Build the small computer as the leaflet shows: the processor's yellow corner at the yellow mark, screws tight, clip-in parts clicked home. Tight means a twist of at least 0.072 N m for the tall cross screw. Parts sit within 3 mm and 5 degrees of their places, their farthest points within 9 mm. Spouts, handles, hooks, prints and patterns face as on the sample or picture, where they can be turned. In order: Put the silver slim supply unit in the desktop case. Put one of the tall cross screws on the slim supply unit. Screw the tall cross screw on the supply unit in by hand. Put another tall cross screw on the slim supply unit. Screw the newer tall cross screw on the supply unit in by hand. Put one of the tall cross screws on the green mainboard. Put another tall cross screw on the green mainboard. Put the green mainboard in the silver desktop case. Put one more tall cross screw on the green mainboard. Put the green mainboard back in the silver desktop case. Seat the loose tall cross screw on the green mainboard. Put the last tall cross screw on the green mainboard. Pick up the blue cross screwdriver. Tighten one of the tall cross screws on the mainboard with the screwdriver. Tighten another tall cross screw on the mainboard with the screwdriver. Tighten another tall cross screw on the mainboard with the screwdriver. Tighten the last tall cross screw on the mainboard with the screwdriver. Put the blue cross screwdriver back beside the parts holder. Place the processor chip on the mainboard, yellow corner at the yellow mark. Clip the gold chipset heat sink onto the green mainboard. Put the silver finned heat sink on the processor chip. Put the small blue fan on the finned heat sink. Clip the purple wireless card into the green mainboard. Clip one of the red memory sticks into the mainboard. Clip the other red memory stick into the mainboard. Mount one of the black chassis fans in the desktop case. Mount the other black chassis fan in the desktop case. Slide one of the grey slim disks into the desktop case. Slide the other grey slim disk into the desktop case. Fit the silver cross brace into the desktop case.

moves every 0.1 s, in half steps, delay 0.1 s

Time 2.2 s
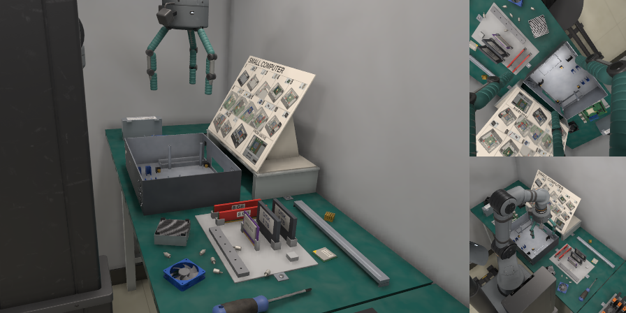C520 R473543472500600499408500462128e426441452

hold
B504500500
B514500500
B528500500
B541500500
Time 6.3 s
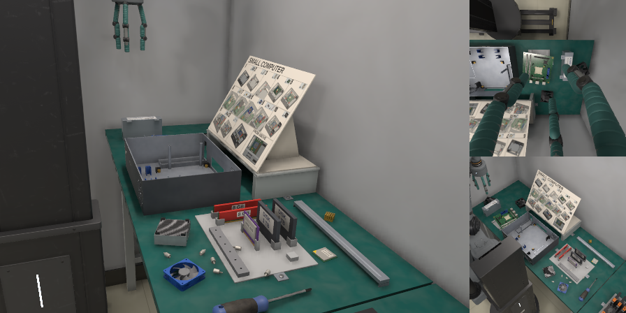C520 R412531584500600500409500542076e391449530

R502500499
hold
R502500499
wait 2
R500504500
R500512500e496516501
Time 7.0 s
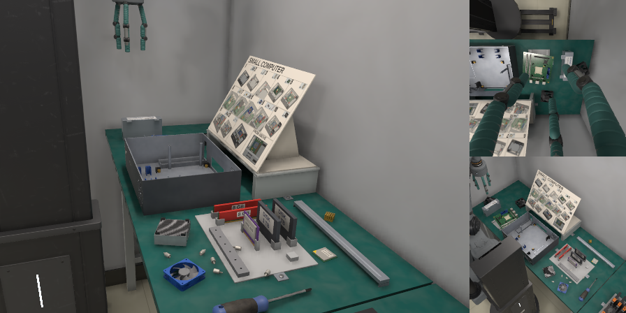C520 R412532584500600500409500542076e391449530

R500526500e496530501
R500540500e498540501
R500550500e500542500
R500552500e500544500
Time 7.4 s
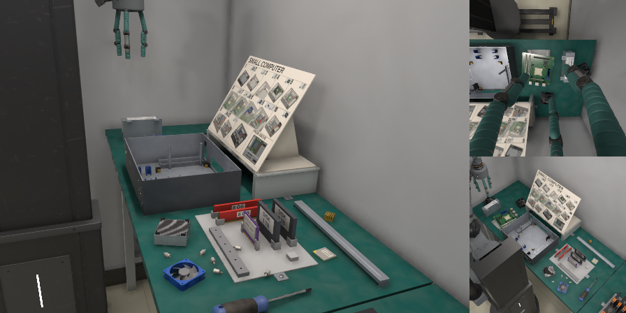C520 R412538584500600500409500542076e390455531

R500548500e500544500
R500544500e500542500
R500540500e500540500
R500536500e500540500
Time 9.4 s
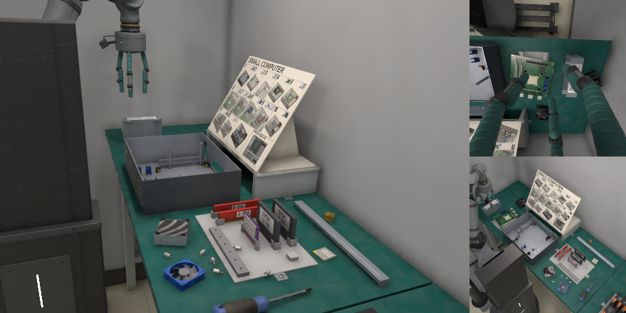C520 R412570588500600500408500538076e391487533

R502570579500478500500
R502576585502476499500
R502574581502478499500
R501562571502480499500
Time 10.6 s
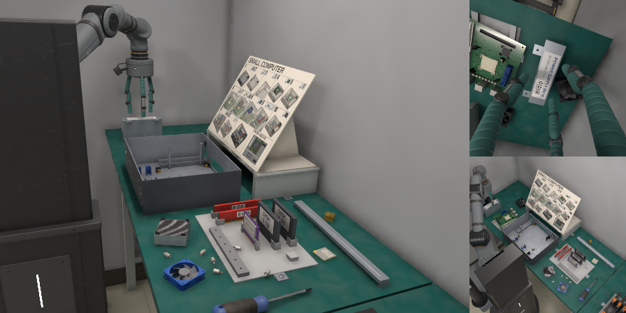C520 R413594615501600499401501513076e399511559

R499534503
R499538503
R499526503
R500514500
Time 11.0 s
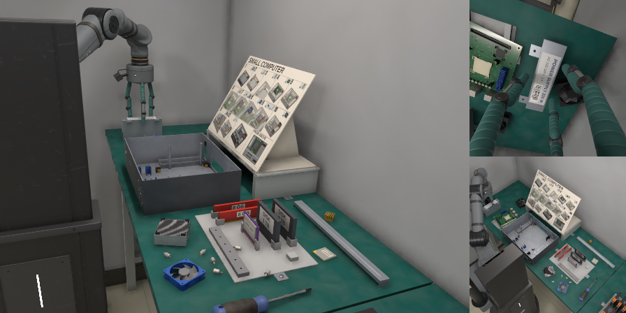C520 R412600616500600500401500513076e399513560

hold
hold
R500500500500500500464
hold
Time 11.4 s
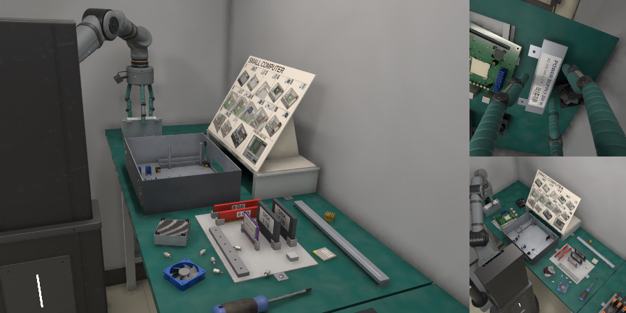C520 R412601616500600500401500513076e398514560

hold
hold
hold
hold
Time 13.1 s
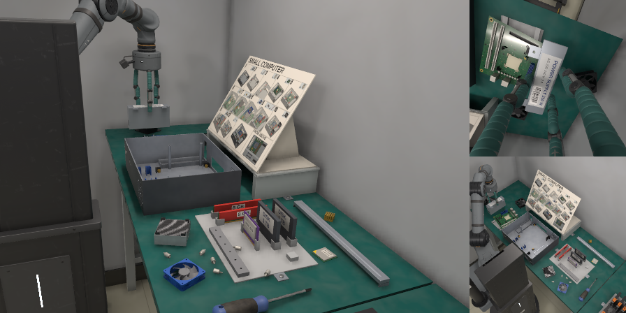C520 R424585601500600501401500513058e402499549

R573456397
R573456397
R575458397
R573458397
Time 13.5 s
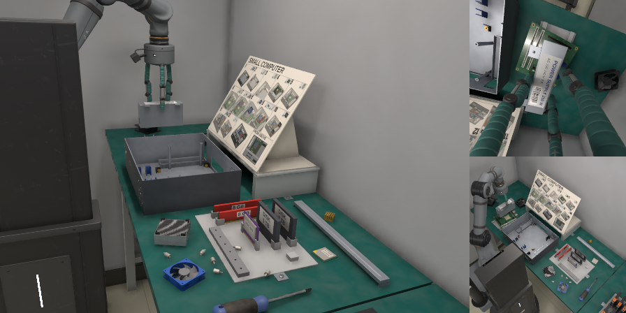C520 R439576579500600501401500513058e407488534

R570460401
R565468409
R558480419499500498500
R547498434
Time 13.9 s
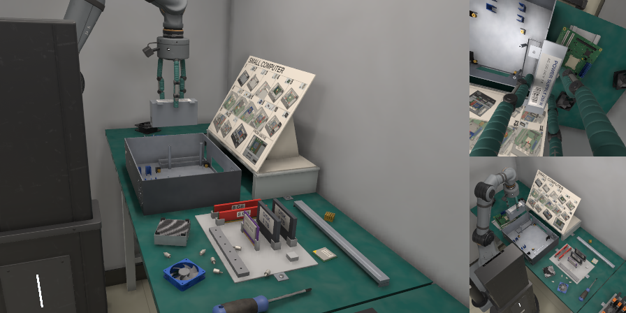C520 R454570559500600501401499513058e412483521

R534512452
R520522470498500501500
R511526485
R504516494
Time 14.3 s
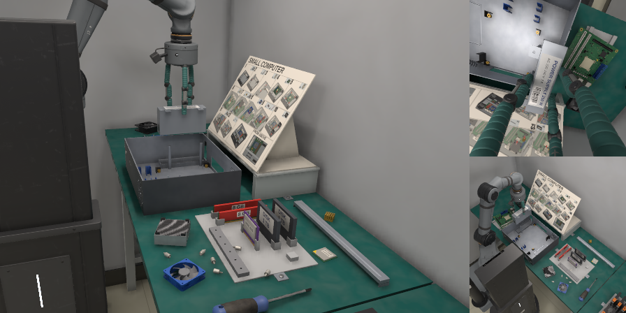C520 R460574550500600501401500513058e415482516

hold
R499494498
hold
hold
hold
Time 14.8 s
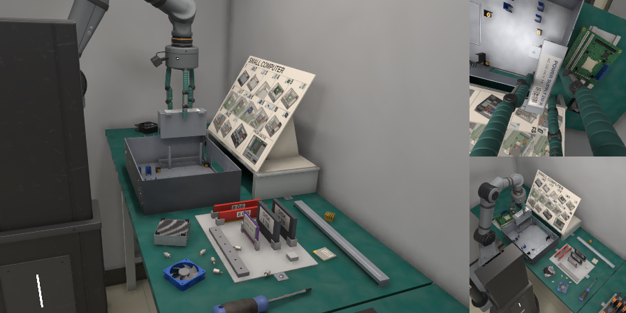C520 R461575550500600501401500513058e416482517

hold
R497496499
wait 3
R499514498
R501536497
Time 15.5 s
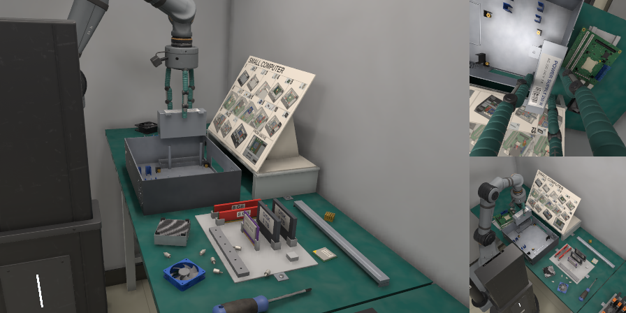C520 R460575550500600501401500513058e416482517

R501548497503500501500
R501550497e513518512
R502548495503500501500
R502542495503500501500
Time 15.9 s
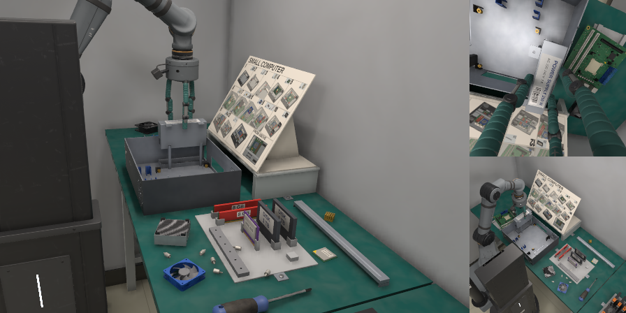C520 R461585549499600502401499513058e418485518

R503534497
R503524497
R499512498500500500500
hold
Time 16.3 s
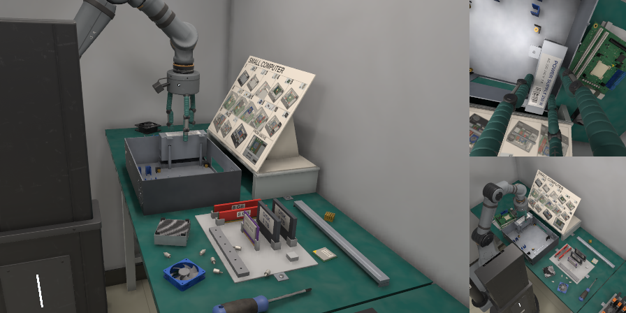C520 R461594549498600504401498513058e422487520

hold
hold
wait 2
R501498497
R501502497
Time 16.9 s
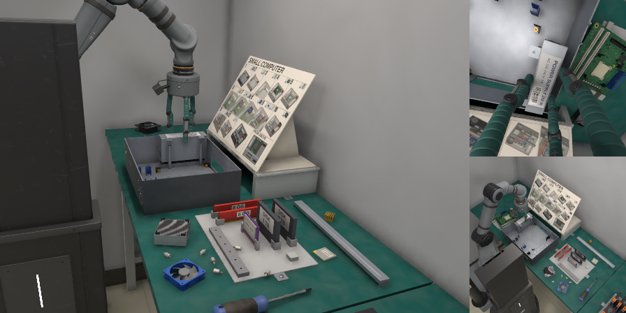C520 R461595549498600504401498513058e422488520

R501506497
R499506498
R499506498
R500506500
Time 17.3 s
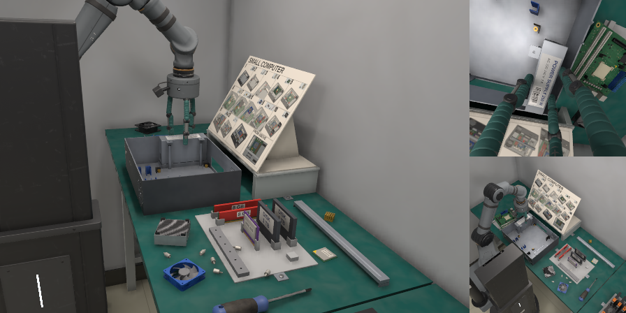C520 R461597549498600504401498513058e423488520

R500506500
R501506497
R501506497
R501506497
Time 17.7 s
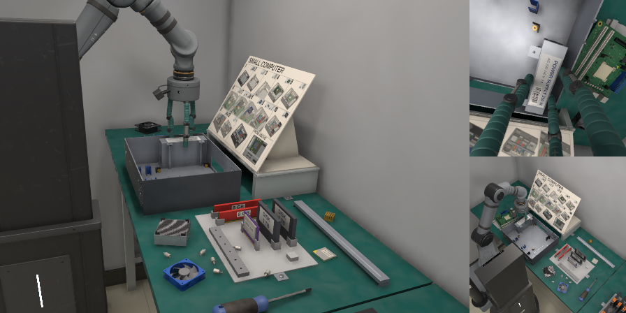C520 R461599550498600505401497513058e424489521

R500506496
R500504496
R500504496
R499494498500500500500
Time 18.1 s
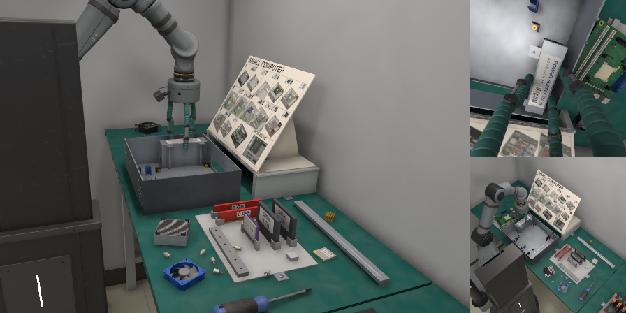C520 R461600550498600505401497513058e424490522

hold
hold
R499496496
hold
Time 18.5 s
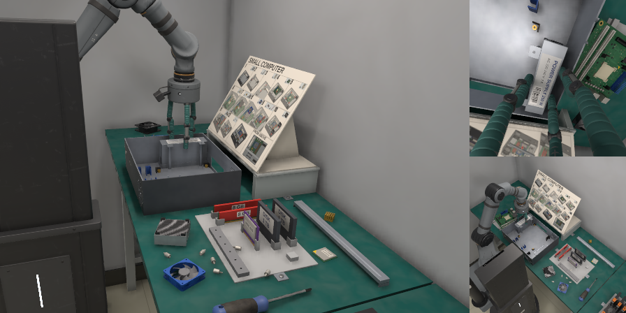C520 R461600550498600505401497513058e424490521

hold
R500500496497500499510
R502500495497500499505
hold
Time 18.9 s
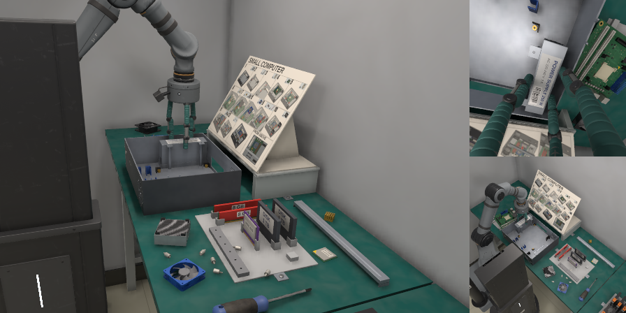C520 R461600549498600505401497513062e424490521

R500498496500500500500
R500482496
R500466496
R500464496498508501500
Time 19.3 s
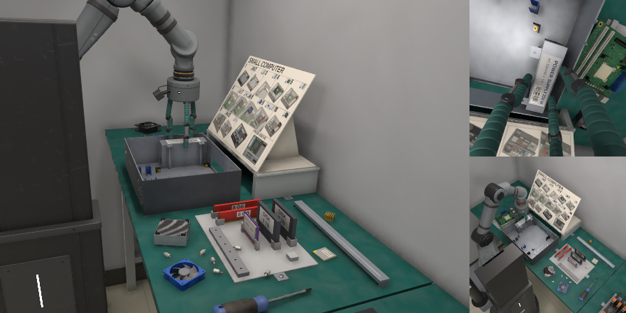C520 R461598549498600505401497513063e424489521

R499474492498520501470
R496488489498536501500
R493496488498552501500
R491500484499566503500
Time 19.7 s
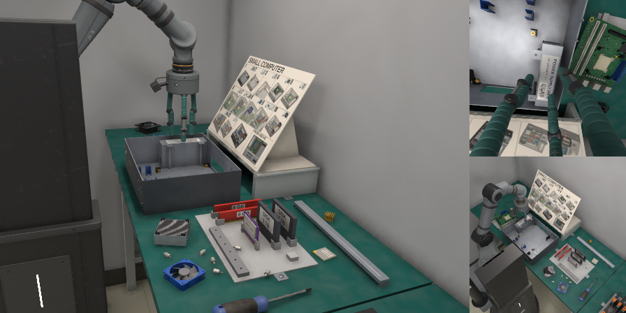C520 R461593547499600504405498532053e421487519

R490500480499574503500
R491500478498578501500
R489500478498578501500
R489500478498578501500
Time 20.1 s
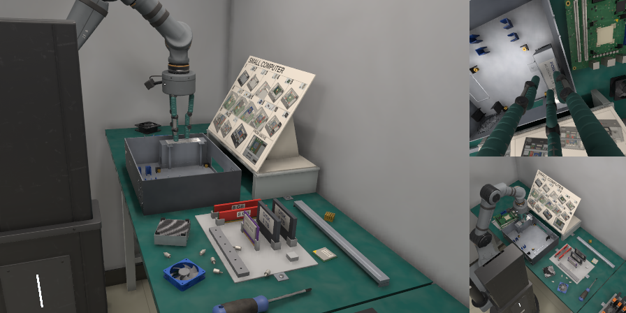C520 R459593543500600504436497577033e418486517

R492500480498578501500
R491500478497578503500
R489500478497578503500
R491500478498578501500
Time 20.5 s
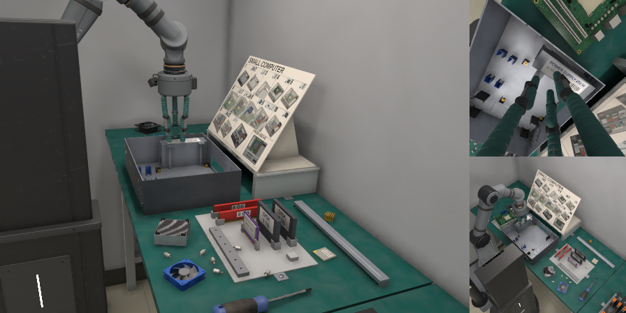C520 R457593538501600502489498599033e415485515

R492498480498578501500
R492498480498574501500
R491500484498564501500
R493500488498548501500
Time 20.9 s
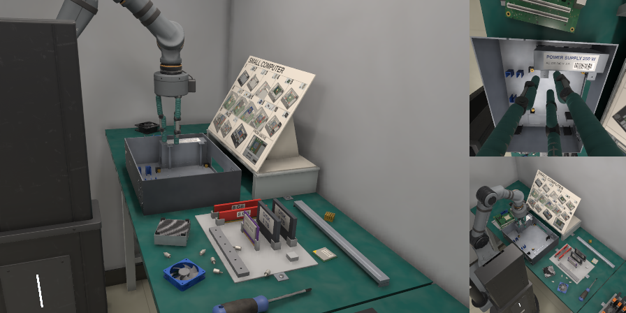C520 R455593534501600500543499590033e412485513

R496500491498534501500
R498500494
hold
R500500500500500500500
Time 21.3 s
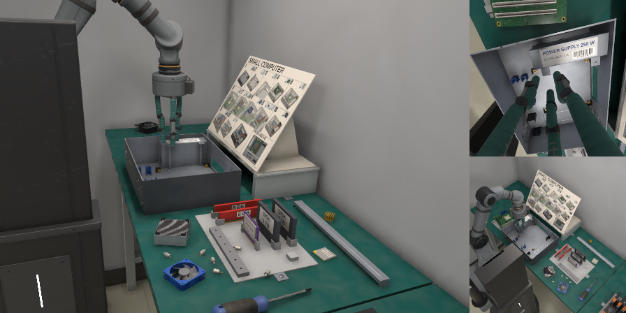C520 R454593532501600499560500580033e411484513

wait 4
R501500502
hold
hold
hold
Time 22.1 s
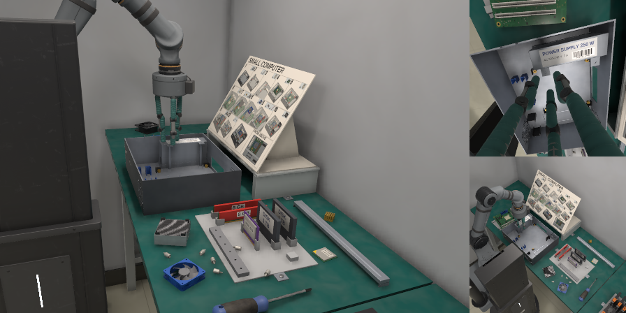C520 R455593532501600499560500580033e411484513

R498512501
R498524501
R499528498
R501522497
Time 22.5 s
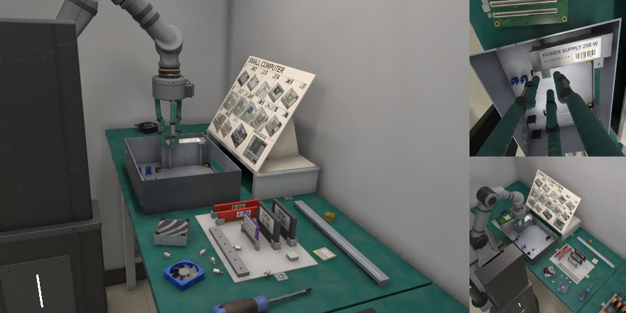C520 R454596533501600499560500580033e412485513

R500512500500500500500
hold
R500500500
R500500500500500500477
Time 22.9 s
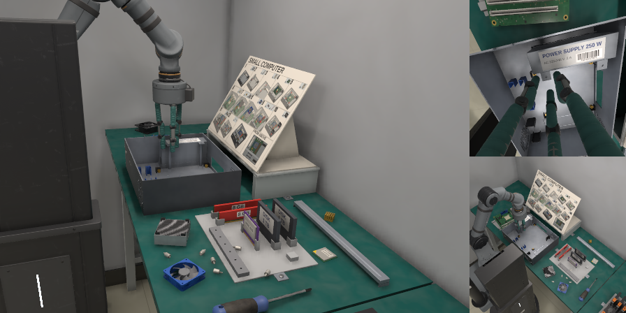C520 R454598533501600499560500580033e414487514

hold
R500500500
hold
hold
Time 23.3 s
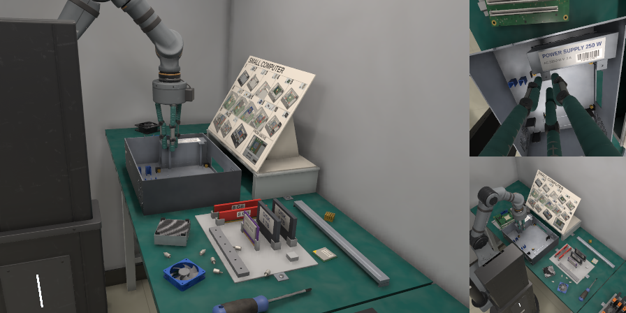C520 R454598533501600499560500580023e414487514

hold
hold
hold
hold
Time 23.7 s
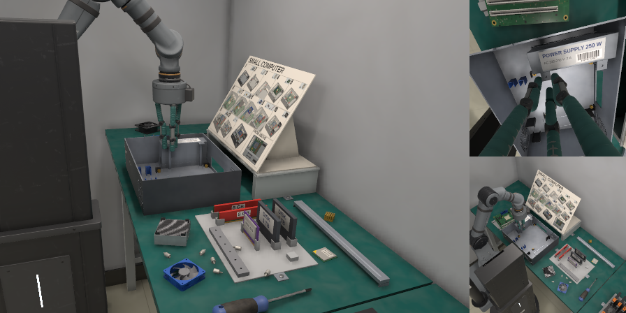C520 R454598533501600499560500580022e414487514

R500496500
R500492500
R500490500
R500488500
R499490498
R499494498
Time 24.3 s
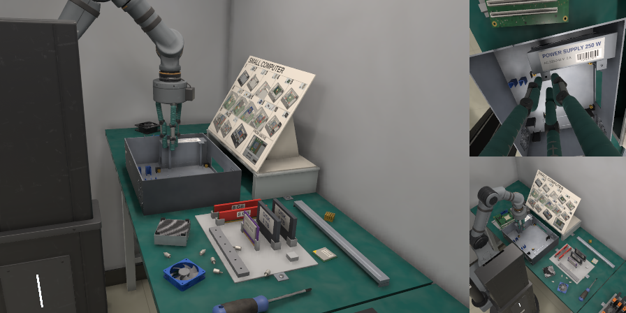C520 R454598533500600499560501580022e414486514

R499498498
R498500501
R498502501
R500504500500500500510
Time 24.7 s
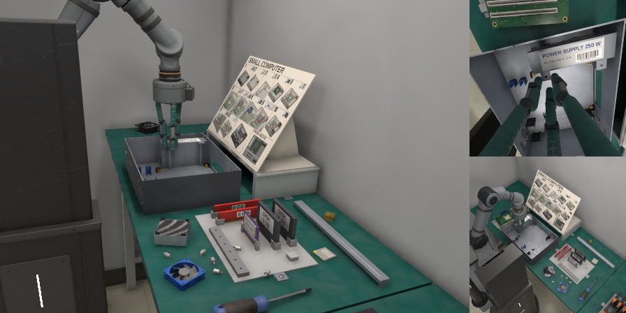C520 R454598533501600499560500580022e414486514

R500502500501500502508
hold
hold
R500500500
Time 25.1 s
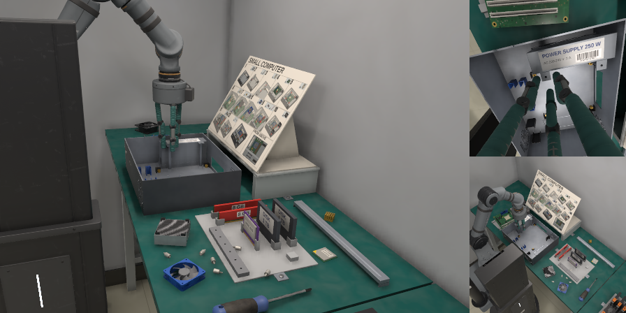C520 R454598533501600500560500580030e414487514

R499490498
R501480497
R501476497
R501478497
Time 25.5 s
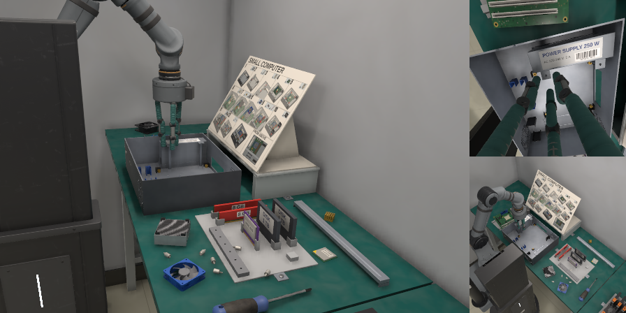C520 R454596533500600500560500580030e413486514

R500488500
R500496500
hold
hold
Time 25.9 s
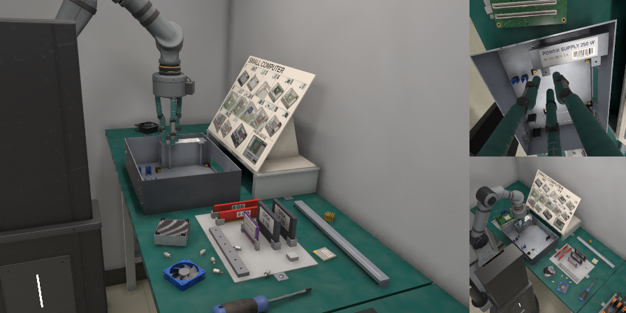C520 R454593533500600500560500580030e412485513

R500488500499498498500
R499476503499494498488
R495472509500488500500
R489476515498484501500
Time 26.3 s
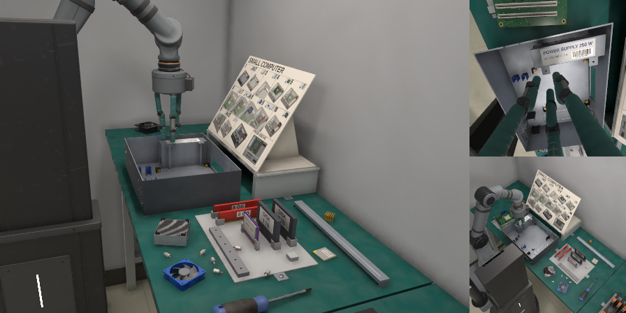C520 R454590533501600499558500581028e410484512

R487488520498484501500
R484498524500486500500
R489502515500490500500
R496502506
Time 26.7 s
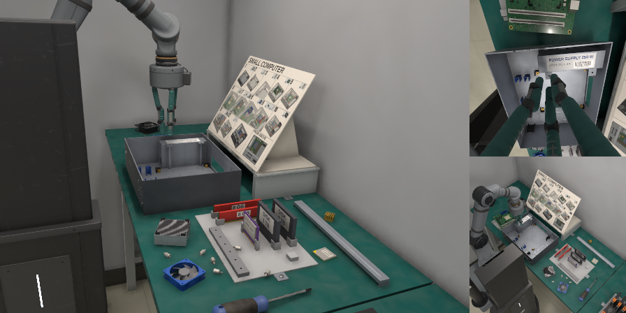C520 R451588537501600499549500587018e408483513

hold
hold
hold
B500500497
B501500491
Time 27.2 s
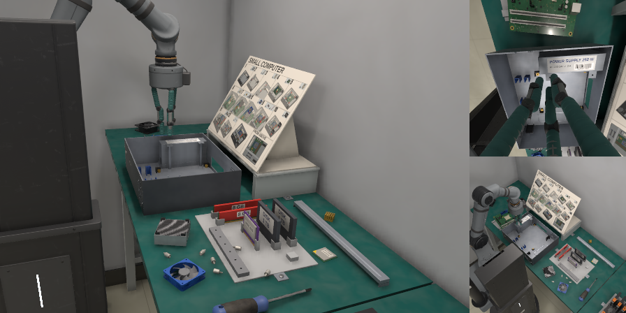C520 R451588537501600499548501588018e407483514

B502500483
B502500476
B503500470
B503500463
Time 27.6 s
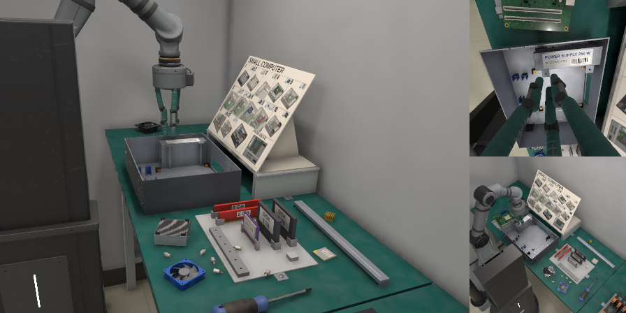C520 R455588535501600499552501586018e410483514

B504500457
B505500451
B506501446
B506502440
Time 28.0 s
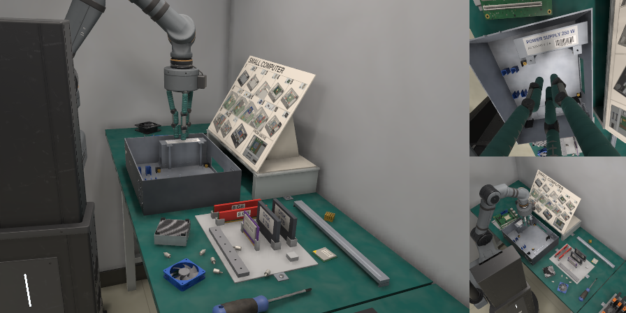C520 R465588528501600499562501578018e418483513

B507501435
B508501431
B508503427
B508504424
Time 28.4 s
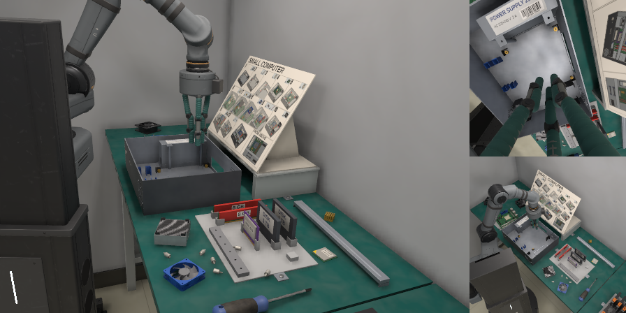C520 R478588516500600498576501565018e429483509

B509504421
B509504418
B509505416
B508506415
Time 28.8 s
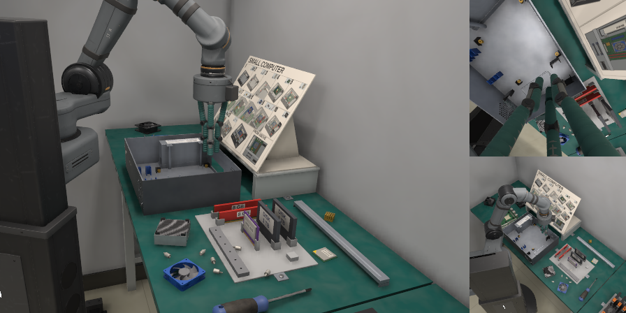C520 R489588497500600498589501546018e440483502

B508507415
B508507414
B508507414
B507508416
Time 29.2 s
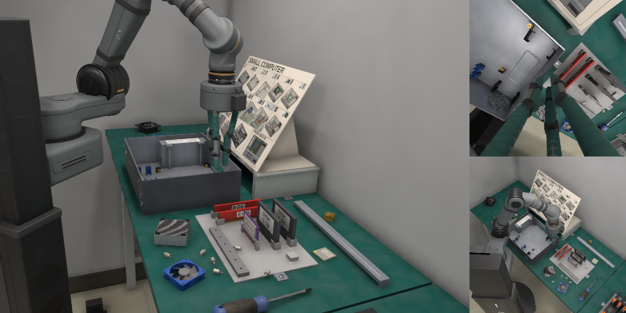C520 R495588475500600499598501522018e448483492

B506508417
B506508420
B505508422
B504508425
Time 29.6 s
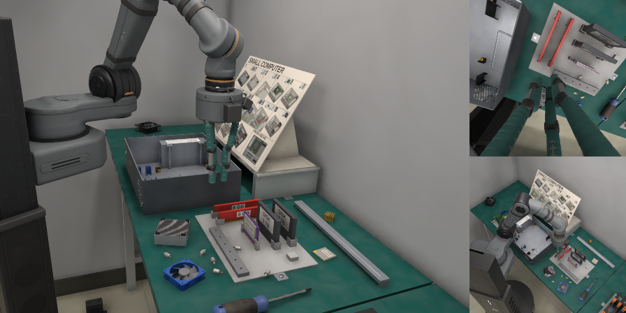C520 R494588452499600499600501497018e453483480

B503507429
B502507433
B502507438
B502506443
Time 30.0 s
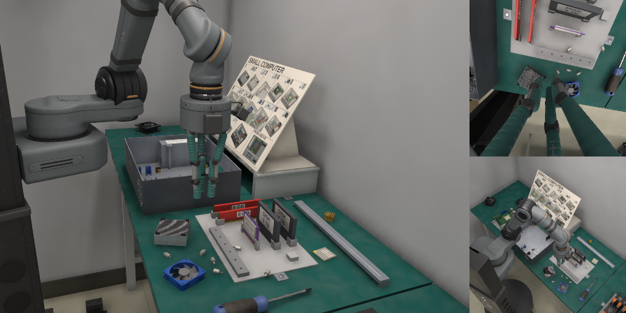C520 R487588432499600499597501476018e454483468

B501505448
B501504453
B501504460
R501500502500500500500 B500503466
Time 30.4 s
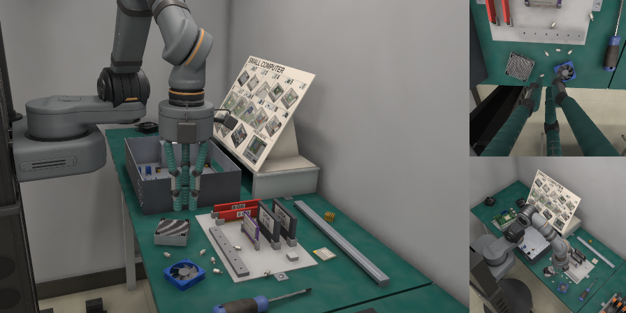C520 R480588419499600499592501461018e452483460

B500502473
B500502480
B500502487
B500501493
